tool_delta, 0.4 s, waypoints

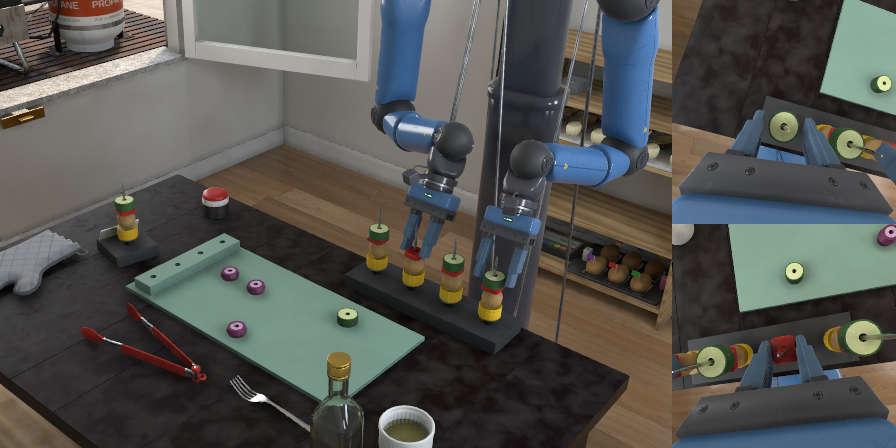R 180 872 1486, -30 88 -36, -77 0 64, 34. L 318 860 1371, -26 88 -39, -83 0 56, 53. Base. Camera 993, 1 48 88, 100 -2 0

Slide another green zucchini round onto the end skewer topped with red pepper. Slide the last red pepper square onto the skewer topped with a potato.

R500500500500500500513 L500500500500500500499 B500500500
